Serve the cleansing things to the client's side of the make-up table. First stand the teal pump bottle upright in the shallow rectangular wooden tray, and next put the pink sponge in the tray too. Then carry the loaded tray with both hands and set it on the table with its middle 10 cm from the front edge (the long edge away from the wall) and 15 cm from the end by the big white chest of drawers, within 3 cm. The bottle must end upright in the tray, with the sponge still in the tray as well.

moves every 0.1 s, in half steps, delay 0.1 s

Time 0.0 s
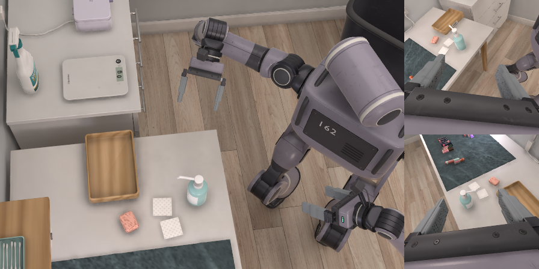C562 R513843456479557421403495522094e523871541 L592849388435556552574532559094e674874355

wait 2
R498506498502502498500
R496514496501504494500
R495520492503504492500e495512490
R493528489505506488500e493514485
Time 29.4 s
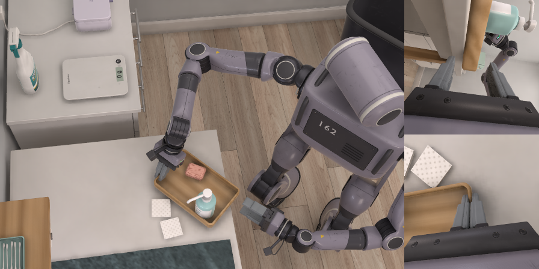C562 R486923436473591467423500563006e517879524 L554924413416500554501400500060e672927391

R522502504500512498500
R526502504500514498500
R530502503500514498500
R532502503500516498500
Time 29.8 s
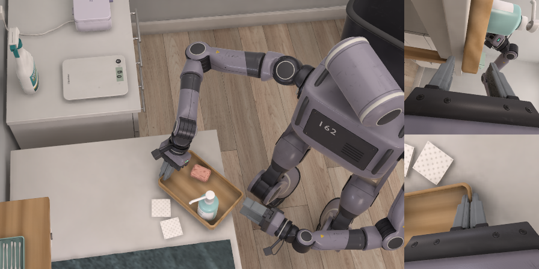C562 R491923437470591470429500570006e517880524 L554924413416500554501400500060e672927391

R530502503500514498500
R526502504500512498500
R520502502500510498500
R514502501500506498500
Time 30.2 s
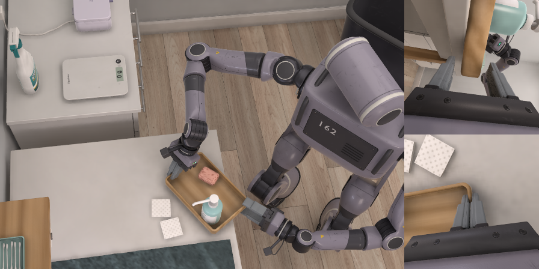C562 R497923437467590473436500577006e517880524 L554924413416500554501400500060e672927391

R508502499
hold
R502502500500500498500
hold
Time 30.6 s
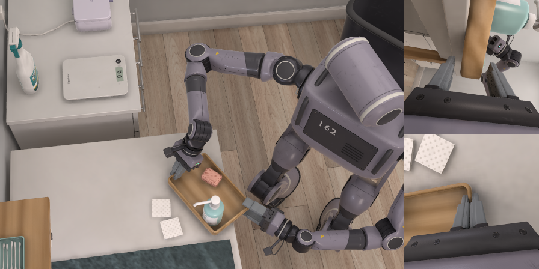C562 R498923437466591474438500578006e517880523 L554924413416500554501400500060e672927391

L500500502500500500488
L499500508
L497500514
L497498510
hold
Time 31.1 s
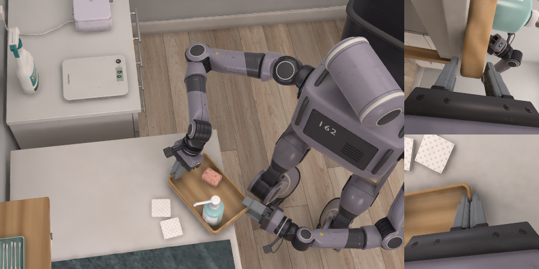C562 R498923437466591474438500578006e517880523 L554924415416500554501400500048e672928391

hold
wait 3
L500502500500500498460
L500502500500500498460
L500500500500500500460
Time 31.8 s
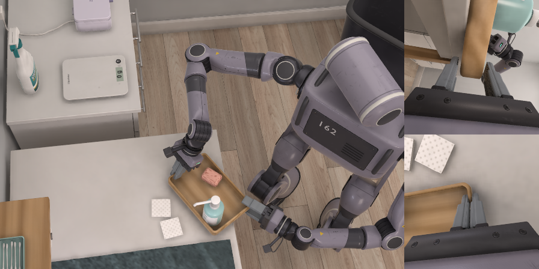C562 R498923437467591474438500578006e517880523 L554924415416500554500400500048e672927391

hold
L498498502500500500490
L498496502500500500490
R502492498 L498488502500500500490
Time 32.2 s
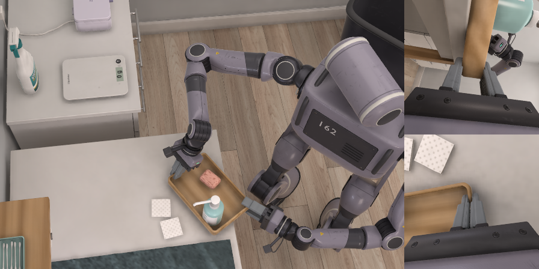C562 R498923438467591474438500578006e517880524 L554924415416500554500400500034e672927391

R502474498 L498470502
R500456500 L496454504
R497448508 L495448512
R492452521 L488454525
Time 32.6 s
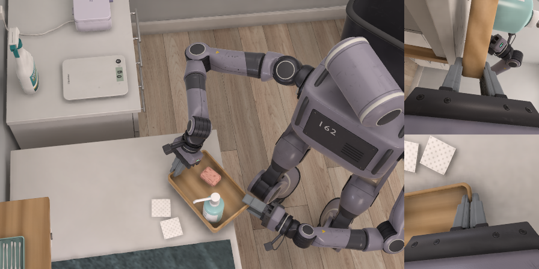C562 R498916439468591474438500578006e517878524 L554917416415501553499400500034e672924386

R485462537498502502500 L481462540500502504500
R483476552 L477476552
R479488558500502500500 L475486558500504502500
R479496558500502500500 L475496560
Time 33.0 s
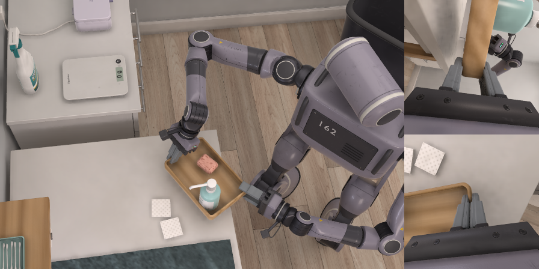C562 R494911450467591475439500579006e520871534 L549912426416501554499400500034e666922386

R479506556 L475506558
R484518546498502500500 L480518548
R493530529 L489530531
R499536512 L495536516
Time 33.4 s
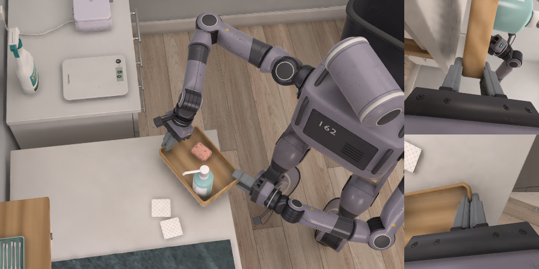C562 R490915460467591475440500580006e524863544 L546916436417501555499400500034e662924391

R500536504 L497536506
R502530500 L498530502
R502524498 L498522502
R502514496 L498512500
